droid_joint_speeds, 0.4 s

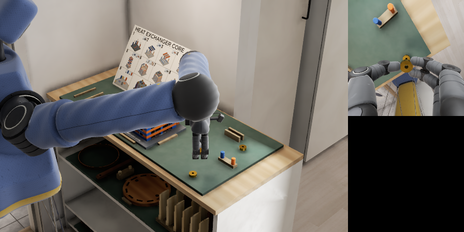R joints 126 47 -124 123 -73 16 -84, 639 -281 116, 0 0 -100, -42 -91 0, 19, tips 0 -23 158, 15 19 160, -15 17 160. Torso joints 609. Camera -185 -1652 1247, 40 75 -52, 89 -46 0

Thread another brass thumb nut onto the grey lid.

[0.11, -0.44, 0.24, -0.10, 0.02, 0.31, -0.65, 0.98, 0.000, 0.000, 0.000, 0.000, 0.000, 0.000, 0.000, 0.000, 0.000, -0.001]
